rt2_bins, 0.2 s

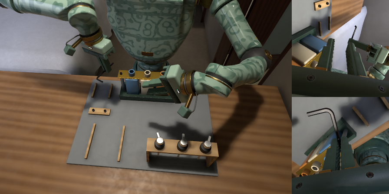R 402 -109 196, 6 18 -98, -44 -88 -19, 5. L 499 62 235, -15 -85 -50, -9 -49 86, 22. Base. Camera 853 119 695, -57 -11 -82, -17 99 -1

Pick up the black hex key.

0 141 141 154 133 107 202 255 128 128 128 128 128 128 203 128 128 128
